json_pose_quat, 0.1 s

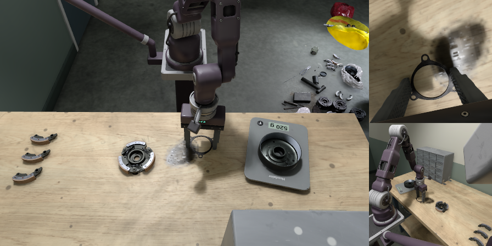R 409 54 12, 0 0 -100, -8 -100 0, 66. Camera 871 22 678, -63 -2 -78, -2 100 -1
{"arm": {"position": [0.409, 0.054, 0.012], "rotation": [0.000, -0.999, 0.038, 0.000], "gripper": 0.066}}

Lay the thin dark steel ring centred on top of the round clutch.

{"arm": {"position": [0.409, 0.054, 0.014], "rotation": [0.000, -0.999, 0.042, 0.000], "gripper": 0.055}}
